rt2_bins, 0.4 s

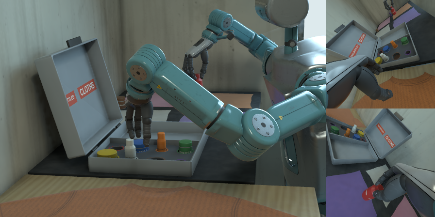R 405 -345 167, -1 0 -100, 96 29 -1, 15, tips 14 31 125, 21 59 126, 4 62 125. L 604 316 154, 0 1 -100, -34 94 1, 60, tips 15 -9 124, 21 -83 126, 4 -84 126. Base. Camera 571 1521 540, -2 -97 -25, -100 3 -3

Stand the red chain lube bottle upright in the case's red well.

0 167 179 129 128 128 137 254 128 128 128 128 127 128 128 128 128 128 128 128 128 128 128 96 128 128 128 128 128 128 128 128 128 128 128 128
